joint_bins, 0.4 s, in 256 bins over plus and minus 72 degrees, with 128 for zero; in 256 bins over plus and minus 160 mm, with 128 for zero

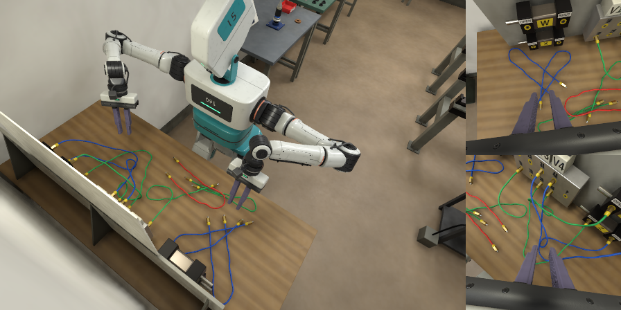R joints 115 75 -92 128 -80 84 23, 399 -262 222, 30 18 -94, 53 -85 1, 26. L joints 139 74 -114 130 -82 87 54, 400 301 239, 36 0 -93, 0 -100 0, 26. Torso joints 326. Base. Camera 767 444 1095, -51 -26 -82, -56 83 9

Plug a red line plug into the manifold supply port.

123 121 123 119 141 120 69 51 128 128 128 128 128 128 128 51 128 128 128 128
